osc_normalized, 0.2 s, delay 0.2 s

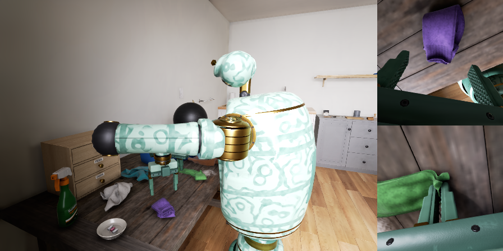R 524 -330 15, -6 0 -100, 99 -10 -6, 6. L 381 99 112, 0 -1 -100, -66 -75 1, 90. Base. Camera -47 774 539, 41 -89 -19, -91 -42 0

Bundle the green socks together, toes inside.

[-0.034, 0.001, 0.131, -0.010, -0.109, -0.028, 0.90, 0.000, 0.000, 0.000, 0.000, 0.000, 0.000, -0.63, 0.000, 0.000, 0.000]
